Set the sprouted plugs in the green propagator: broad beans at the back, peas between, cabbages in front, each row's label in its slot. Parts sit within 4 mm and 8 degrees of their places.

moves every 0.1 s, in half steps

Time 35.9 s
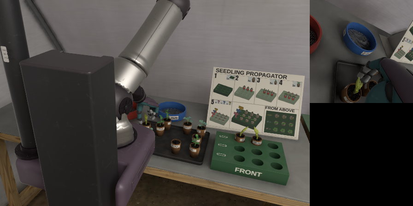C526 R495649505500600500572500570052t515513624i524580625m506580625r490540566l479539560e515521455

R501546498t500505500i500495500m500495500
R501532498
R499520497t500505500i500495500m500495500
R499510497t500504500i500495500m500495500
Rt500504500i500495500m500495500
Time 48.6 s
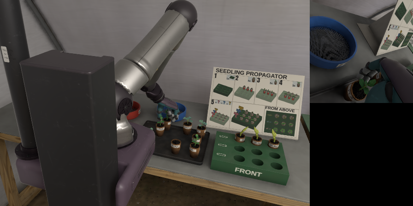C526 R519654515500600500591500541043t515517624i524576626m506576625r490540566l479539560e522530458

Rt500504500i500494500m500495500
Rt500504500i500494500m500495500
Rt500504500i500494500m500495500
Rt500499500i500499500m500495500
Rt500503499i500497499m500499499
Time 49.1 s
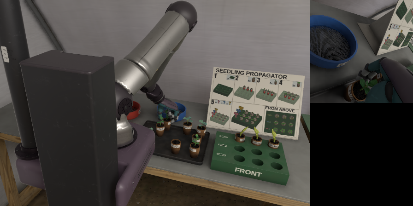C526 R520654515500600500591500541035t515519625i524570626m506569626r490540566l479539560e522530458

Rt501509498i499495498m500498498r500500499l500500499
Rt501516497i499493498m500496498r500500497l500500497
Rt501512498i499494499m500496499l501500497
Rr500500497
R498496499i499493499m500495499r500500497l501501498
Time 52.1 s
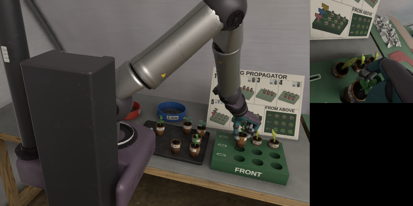C526 R591639464500600500591500541033t515521624i524569625m506569625r490543556l478542551e540517405

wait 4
R496498498
hold
hold
hold
R498508499
R498520499
R500532500
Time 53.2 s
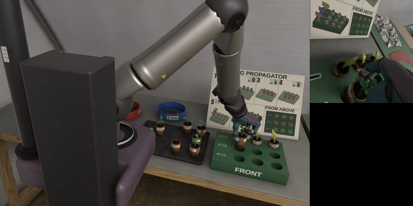C526 R591641464500600500591500541033t515521624i524569625m506569625r490543556l478542551e541518404

R500540500
R498542499
R498540499
R498532499
R498524499
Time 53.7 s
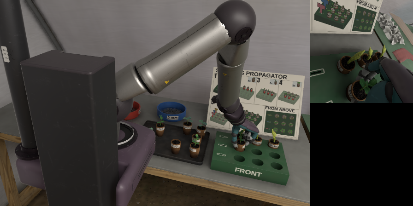C526 R591648464500600500591500541033t515521624i524569625m506569625r490543556l478542551e546524404

R498514499
R498508499t501511498i499494499m500496499
Rt500504500i500498500m500499500
R496498498t500499500i500501500m500501500
R496496498t500497500i500503500m500503500
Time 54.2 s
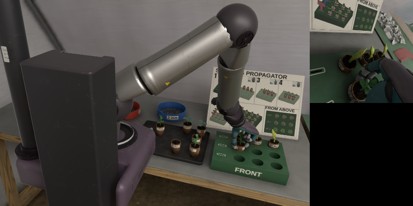C526 R591650464500600500591500541036t515520625i524570626m506570625r490543556l478542551e548526403

Rt500495500i500505500m500505500
Rt500492500i500511500m500511500r500499504l501498502
Rt500495500i500508500m500508500l500499502
Rr500498507l501498506
Rr500499504l500499503
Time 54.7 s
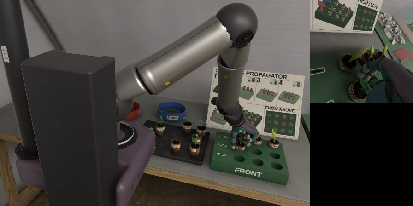C526 R591650464500600500591500541052t515513625i524580626m506580625r490541561l479540555e547526403

R498494499
R498472499r500500502l500499503e484478500
R497442501e463452505
R489404503r500500502e433418514
R475378509502500501500r500500502l500500502e405396523
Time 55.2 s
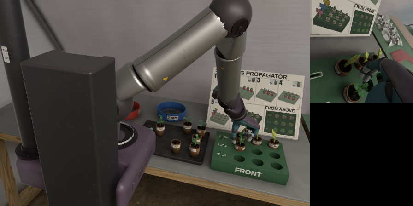C526 R590641465500600500591500541053t515513625i524580626m506580625r490541564l478539559e543520404

R444368524504500502500e386390524
R415372538e381398522
R385394551505498503500
R364418560505498503500
R351446564505498503500
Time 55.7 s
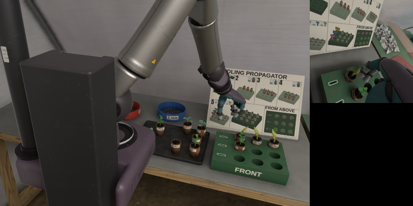C526 R575621472499600503591499542053t515513625i524580626m506580625r490541566l478539560e522502408

R344468568507498504500
R342486568
R341500570506498506500e471492537
R341512570507498504500e486502547
R343524569507498504500e502514558
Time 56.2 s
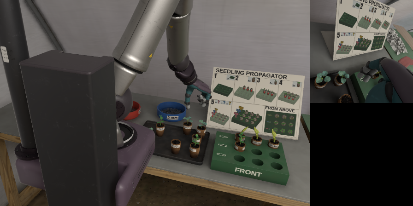C526 R546618486497600507591500542053t515513625i524580626m506580625r490541566l478539560e513498414

R344536568507498504500
R349546568
R364558560
R385566551504500502500
R416566536
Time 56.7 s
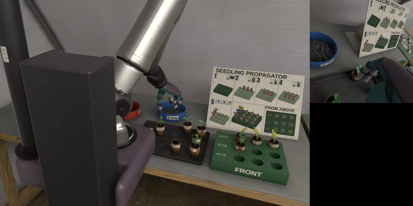C526 R516628500495599510590500543053t515513625i524580626m506580625r490541566l478539560e516504431

R445560522
R469542510
hold
R496510500
hold
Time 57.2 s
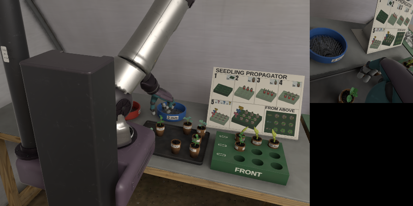C526 R511635502495599511590500543053t515513625i524580626m506580625r490541566l478539560e518511441

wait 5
R501498498
hold
hold
R502514496e514516508
R502532496
R502554496
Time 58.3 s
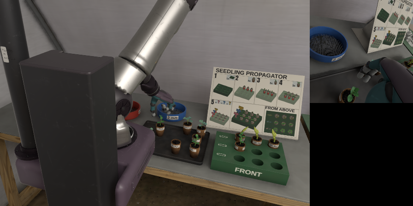C526 R511638502495599511590500543053t515513625i524580626m506580625r490541566l478539560e519513442

R503568499
R501574498
R499572497
R499560497
R499546497t500505500i500494500m500495500
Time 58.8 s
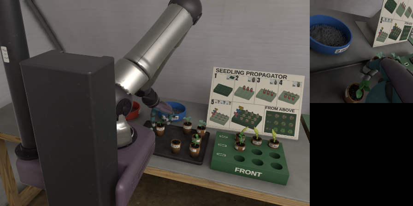C526 R512651502495599510590500543052t515513625i524580626m506580625r490541566l478539560e523524451

R499530497
R501520498t500505500i500494500m500495500
R501510498t500504500i500494500m500495500
Rt500504500i500494500m500495500
Rt500504500i500493500m500495500
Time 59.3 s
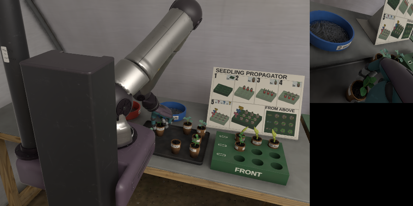C526 R512654502495599511590500543036t515520625i524571626m506571625r490541566l478539560e524527453

Rt500505500i500498500m500495500
Rt500500499m500495500
Rt500503499i499496499m500499500
Rt501509498i499492498m500498498r500500499l501501498
Rt501513498m500497498r500500497
Rl501501497
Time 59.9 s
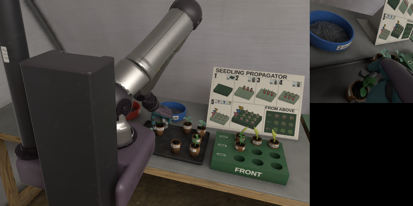C526 R512654502495599511590500543034t515520624i524568626m506569625r490541565l479539558e524528454

Rr500500497
R501494498t502512498i499493498m500496499r500500497l500500498
R501476498l500500498e501484485
R502450496t502513498r500500497l500500498
R514418492l500501498
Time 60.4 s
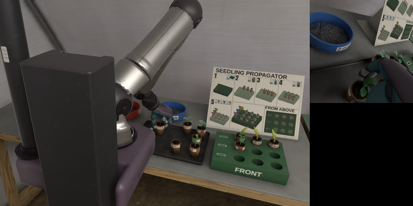C526 R512652502495599511590500543033t515521624i524568625m506569625r490540560l479540555e524526452

R532392483i499492499r500501497l500501498
R562380470m500495499l500501498
R592382457t501513497r499501498l500501498
R618394446i498491498r499501498l500501498e468408362
R634408439t501514497m500495498e469424369
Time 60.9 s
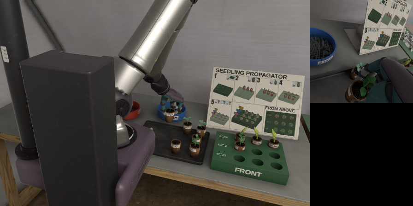C526 R524631497495599511590500543033t515521624i525569626m506569625r490542557l478542552e519506432

R646422434
R652434430r500501499
R655444430t502515497
R657454426502502501500
R658462427i499490497m500494498e505494448
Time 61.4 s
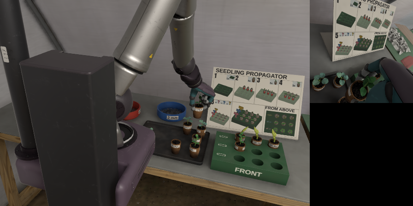C526 R549620486495599510590500543033t515521624i524569626m506569625r490543556l478542551e514498413

R661470426e524506452
R664480426501502498500e548520446
R664490426
R664504426
R658520427
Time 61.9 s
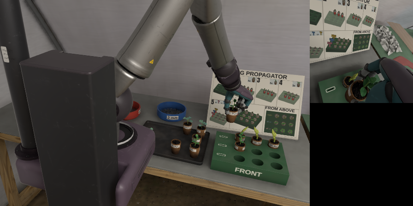C526 R580616472494599511591501542033t515521624i525568626m506569625r490543556l478542551e523502402

R645544431
R624566440
R588588457
R556600473e553552545
R526594487e529530584
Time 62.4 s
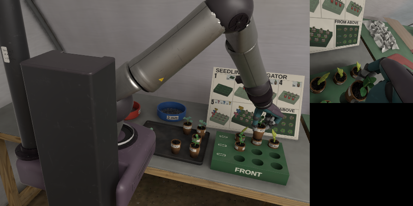C526 R605628460494599511591501541033t515521624i525568626m506569625r490543556l478542551e540517393

R507580495e504508630
R501552498e486498634
hold
hold
R499500497
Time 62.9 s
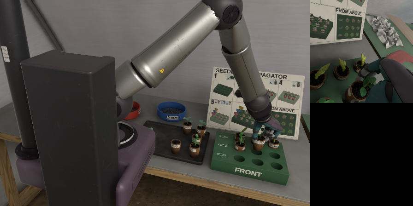C526 R607639460495599511591500542033t515521624i525568626m506569625r490543556l478542551e540518412

hold
hold
hold
R496512500e491504545
R496522500e483510582
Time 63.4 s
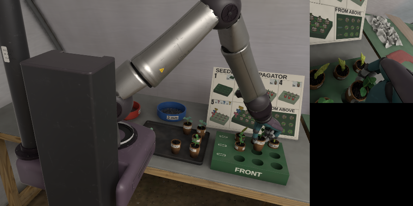C526 R607640459495599511591500542033t515521624i525568626m506569625r490543556l478542551e539518414

R497532501e486520593
R500536500
R501536498
R501536498
R499530497
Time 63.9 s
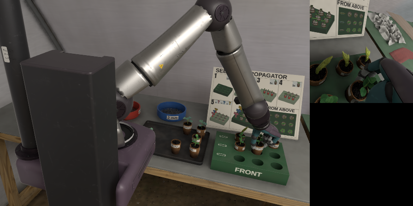C526 R607646459495599511591500542033t515521624i525568626m506569625r490543556l478542551e539522428

R498524499
R498516499
R498510499t502511498i498493498m500496499
R498502499t501504500i499498500m500499500
Rt500499500i500501500m500501500
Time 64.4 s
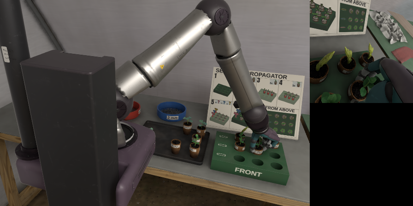C526 R607650460495599511591500542033t515520624i524569626m506569625r490543556l478542551e539525431

R496496498t500497500i501503500m500503500
Rt500495500i500505500m500505500
Rt500491500i500512500m500511500r500499504l501498502
Rt500495500i499509500m500509500r500499503l500499503
Rt500498500m500505500r500498507l501498506
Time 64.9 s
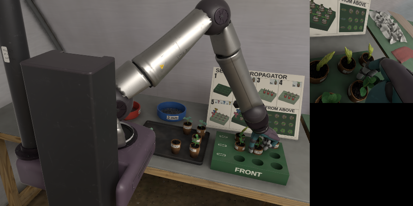C526 R607650460495599511591500542050t515513624i525578626m506577625r490542558l478541552e539525431

Rr500499504l500499504
hold
Rr500500502l500500502
Rr500499503l501499502
Rr500500502l500500502
Rr500500502l500500502
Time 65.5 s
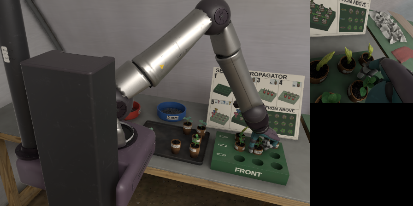C526 R607650460495599511591500542053t515513624i524581626m506580625r490540565l479539559e539525431

hold
hold
R496472498
R496444500e486458454
R488404500e466432441
R475378500503500499500e441416449
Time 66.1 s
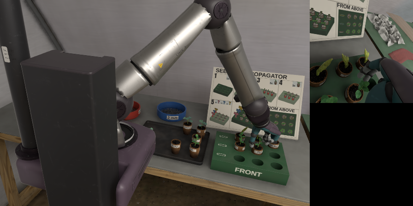C526 R606644460495599511591500542053t515513624i524581626m506580625r490540566l478539560e537520427

R444372502504502500500e415406463
R411382504505502503500e400404470
R377408508507502504500e398412465
R352436508509502505500
R339468507509502505500
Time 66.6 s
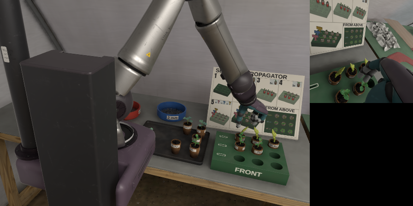C526 R591623461494599515591499540053t515513624i524581626m506580625r490540566l478539560e520503420

R332494506509502505500
R333516509509502505500
R336532508507502504500
R353546506507502504500e431504572
R373554503e446520582
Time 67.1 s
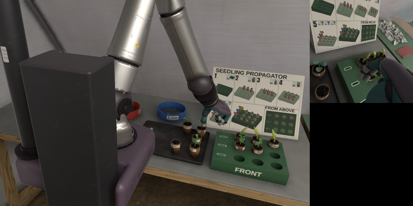C526 R556626464491597521592500539053t515513624i524581626m506580625r490540566l478539560e500497431

R406558501504502502500e465532588
R436556499
R464540499
R483524498
hold
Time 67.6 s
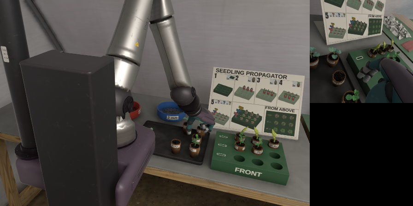C526 R546635465491597522592500539053t515513624i524581626m506580625r490540566l478539560e496503444

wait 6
R501500498
hold
hold
hold
R501514498
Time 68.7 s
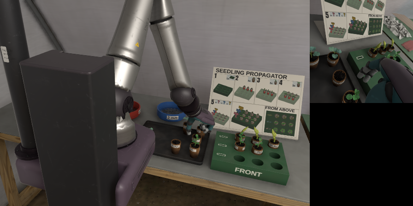C526 R546635464491597522592500539053t515513624i524581626m506580625r490540566l478539560e497504445

R501532498
R501552498
R501568498
R499572497
R499572497e535576565
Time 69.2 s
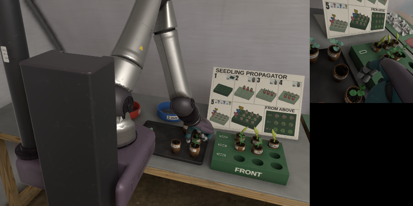C526 R546646465490597522592500539053t515513624i524581626m506580625r490540566l478539560e501513455

R499560497e529564550
R499546497t500505500i500495500m500495500e524552536
R499532497e514536524
R499520497t500505500i500494500m500495500
Rt500504500i500494500m500495500
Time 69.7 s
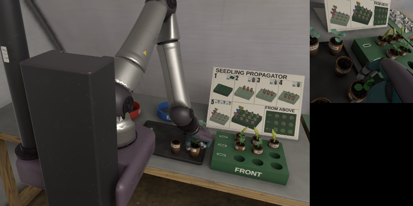C526 R546654464490597522592500539043t515517624i524576626m506575625r490540566l478539560e506523462

Rt500504500i500494500m500496500
Rt500504500i500494500m500496500
Rt500504500i500493500m500496501
Rt500500499i500499499m500496500
Rt500503499i499497499m500499499
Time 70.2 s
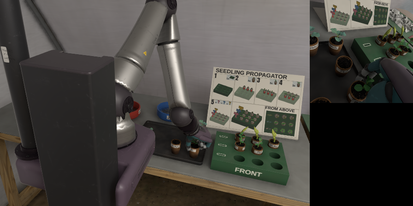C526 R546654464491597522592500539036t515519624i524569626m506569626r490540566l478539560e506523463

Rt501510499i499495499m500498499r500500499l501500498
Rt501515498i499492499m500497499r500500497
Rm500496499l501500497
Rt501514497i499491498m500494498r500500497
R501496498r500500497l501500497
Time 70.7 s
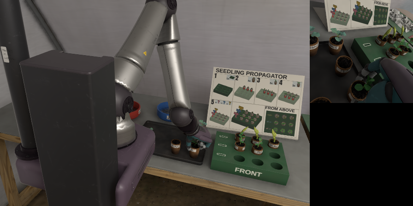C526 R546654464491597522592500539033t514521624i524569626m506570625r490540563l479539557e506523463

R501480498t502514497i499490498r500500497
R501456498m500493498r500500497l500500498
R505422498t502515497r500501497l500500498
R517392498l500500498e461392401
R540374494m500494498r500501498l500501498e467380368
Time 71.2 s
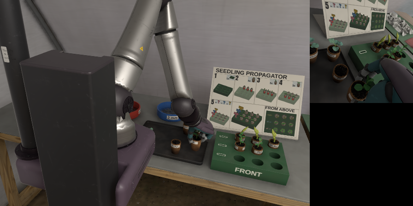C526 R547643465490597522592500539033t515521624i525569626m506569625r490541558l479539553e502514455

R565368490500502500500e481388348
R595378486e500412350
R617390482500502500500r499501499l500501499
R637408479
R649424477
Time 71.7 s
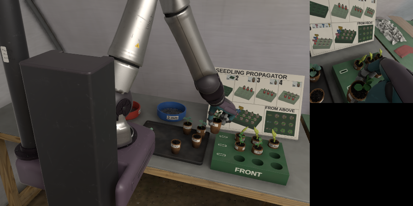C526 R563623463490597523592501538033t515521624i525569626m506569625r490542557l478541552e502497428

R658442475499502497500r500501499l500501499
R662456475499504497500
R664474476
R663490477
R661510476500502500500
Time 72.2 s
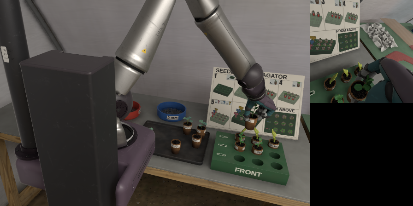C526 R597615458491597522593500537033t515521624i525569626m506569625r490543556l478542551e516501423

R654528477500502500500
R637552479
R613574485
R577590488501502498500e585584508
R545598493e570574497
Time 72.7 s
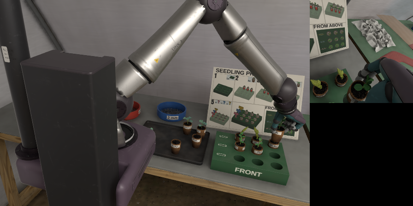C526 R621627455491597522593501536033t515521624i525569626m506569625r490543556l478542551e534517427

R518592496
R504576497
R499548497
hold
hold
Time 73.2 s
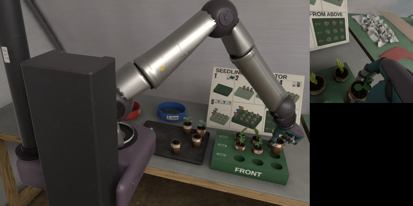C526 R623639455491597523594500535033t515521624i525569626m506569625r490543556l478542551e542525425

hold
R498500499t503516496i498490497
hold
R498500499
R496508498
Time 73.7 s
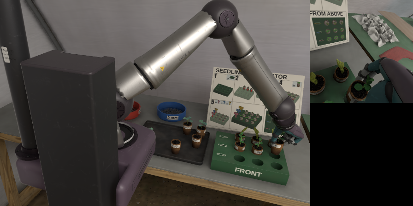C526 R623639455491597523594500535033t516521624i524569626m506569625r490543556l478542551e542526425

R496518498
R496530498
R498538499
R498542499
R498540499
